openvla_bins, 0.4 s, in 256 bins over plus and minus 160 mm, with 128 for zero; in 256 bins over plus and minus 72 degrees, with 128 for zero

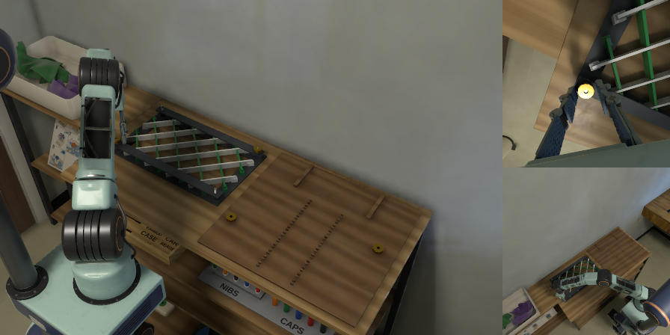R -440 -99 1724, -1 74 67, 99 -7 9, 38. Base. Camera 1147, 0 -74 -67

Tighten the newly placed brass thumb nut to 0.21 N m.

128 128 128 128 134 133 70 128 128 128
